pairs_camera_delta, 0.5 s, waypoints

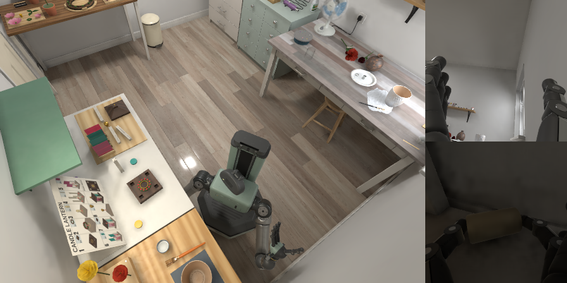R -682 869 1755, -63 77 -15, -78 -60 20, 70, tips 0 -48 145, 23 93 136, 0 40 146, -23 94 136. L 371 474 1133, 29 -79 -54, 64 58 -50, 126, tips 0 76 145, 23 -74 147, 0 -74 147, -23 -74 147. Base. Camera 2105, 3 -53 -84

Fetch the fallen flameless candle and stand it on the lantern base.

R: position x=+6 y=-5 z=-2 rotation rx=+0.0 ry=+0.2 rz=+0.4 grip=-16 thumb thumb_x=+0 thumb_y=+8 thumb_z=+0 index index_x=+0 index_y=-3 index_z=+3 middle middle_x=+0 middle_y=-12 middle_z=-1 ring ring_x=+0 ring_y=-6 ring_z=+4 | L: position x=+1 y=+0 z=+0 rotation rx=+0.3 ry=+0.3 rz=-0.2 index index_x=+0 index_y=+0 index_z=+0 middle middle_x=+0 middle_y=+0 middle_z=+0 ring ring_x=+0 ring_y=+0 ring_z=+0 | base forward=+0 left=+0 turn_left=+0.0
